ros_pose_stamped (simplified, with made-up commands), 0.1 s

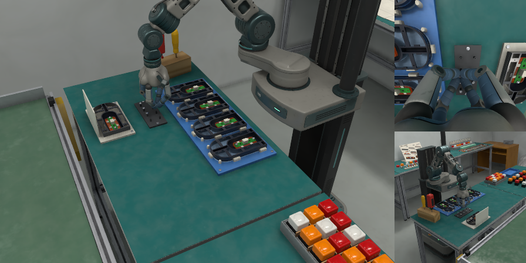R 508 -193 857, 0 0 -100, 68 -73 0, 6, tips 0 -13 157, 13 0 157, 0 12 157, -13 0 157. Base. Camera 936 941 1675, -37 -69 -62, -88 47 -1
pose: {position: {x: 0.5075, y: -0.1928, z: 0.8574}, orientation: {x: -0.931, y: -0.365, z: -0.003, w: 0.001}}
gripper: {position: 0.0064}
thumb: {thumb_x: 0.0000, thumb_y: -0.0132, thumb_z: 0.1570}
index: {index_x: 0.0127, index_y: 0.0000, index_z: 0.1570}
middle: {middle_x: 0.0000, middle_y: 0.0122, middle_z: 0.1575}
ring: {ring_x: -0.0131, ring_y: 0.0000, ring_z: 0.1569}
base: {forward: 0.0000, left: 0.0000, turn_left: 0.000}

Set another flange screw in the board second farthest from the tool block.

pose: {position: {x: 0.4941, y: -0.1799, z: 0.8673}, orientation: {x: -0.931, y: -0.365, z: -0.002, w: 0.001}}
gripper: {position: 0.0027}
thumb: {thumb_x: 0.0000, thumb_y: -0.0116, thumb_z: 0.1563}
index: {index_x: 0.0102, index_y: 0.0000, index_z: 0.1563}
middle: {middle_x: 0.0000, middle_y: 0.0099, middle_z: 0.1566}
ring: {ring_x: -0.0116, ring_y: 0.0000, ring_z: 0.1560}
base: {forward: -0.0002, left: 0.0000, turn_left: 0.000}
